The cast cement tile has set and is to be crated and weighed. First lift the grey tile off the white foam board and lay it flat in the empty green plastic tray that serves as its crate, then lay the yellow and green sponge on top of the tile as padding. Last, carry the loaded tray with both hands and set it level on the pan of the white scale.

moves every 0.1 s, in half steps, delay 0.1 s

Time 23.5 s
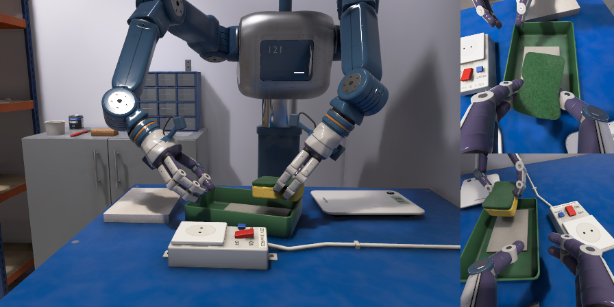C511 R486552430573564476469500405037t500471645i512525647m488525646e457453502 L526553437442581508528510595044t500533646i512472647m488472647e574450495

R499498504t500513497i500492498m500493498 L474498511
Rt500499502i500505502m500505502
Rm500505502
Rt500495502 L501496508
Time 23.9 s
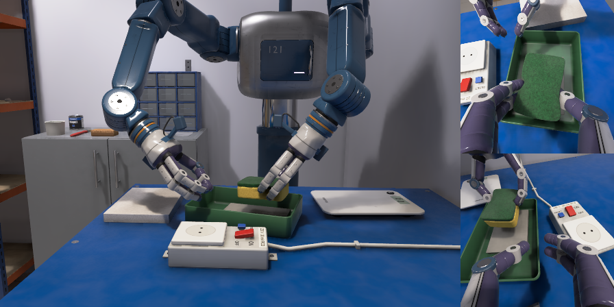C511 R486552430573564476469500405024t500479644i512520646m488520645e457453502 L520553437441581507525510596044t500533646i512472647m488472647e570450496

hold
Ri500501500
hold
R500496503
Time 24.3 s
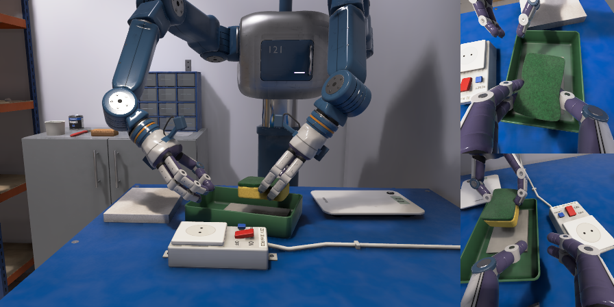C511 R486552430573564476469500405032t500475645i512524647m488524647e457453502 L521553437441581507525510596044t500533646i512472647m488472647e570450496

hold
hold
R499498504
hold
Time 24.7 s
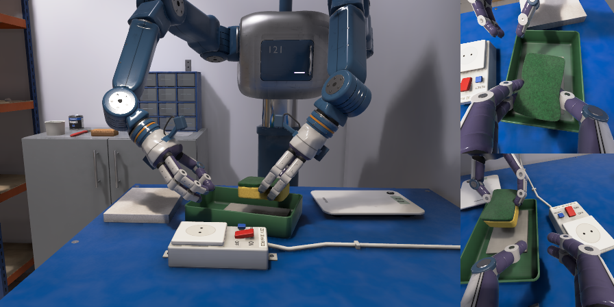C511 R486552430573564476469500405032t500475645i512524647m488524647e457453502 L521553437441581507525510596044t500533646i512472647m488472647e570450496

L496502509
L490514510
L486526512
L483534512
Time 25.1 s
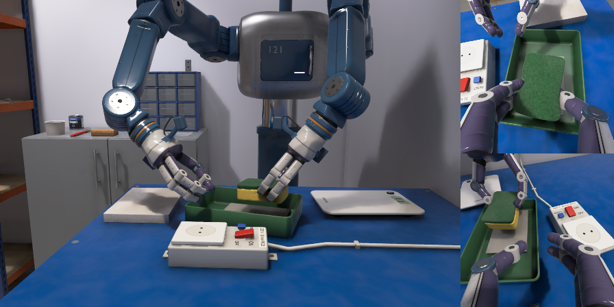C511 R486552430573564476469500405032t500475645i512524647m488524647e457453501 L520555438441581507525510596044t500533646i512472647m488472647e570452496

L485532514
L490524510
L496512509t500496500i500502500m500502500
Lt500503500i500495500m500495500
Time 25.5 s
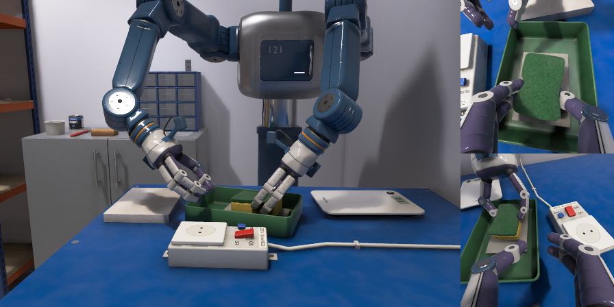C511 R486552430573564476469500405032t500475645i512524647m488524647e457453501 L517562438441581507526510596044t500533646i512472647m488472647e569458495

L498496509t500510500i500486500m500487500
Lt500511499i500485499m500486499
Lt500509499i500487499m500487499
Li500493499m500493499
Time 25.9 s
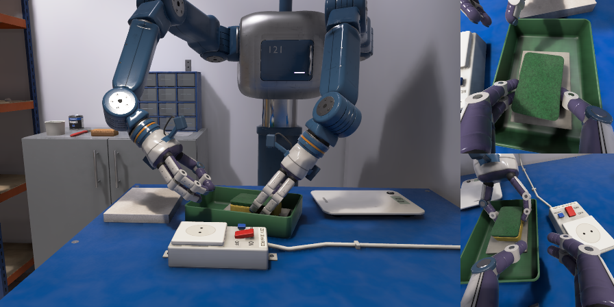C511 R486552430573564476469500405032t500475645i512524647m488524647e457453501 L517563438441581507525510596067t500543646i512459647m488459647e569459495

Lt500502500i500498500m500497500
hold
L504486508t500499500m500501500
L514472505
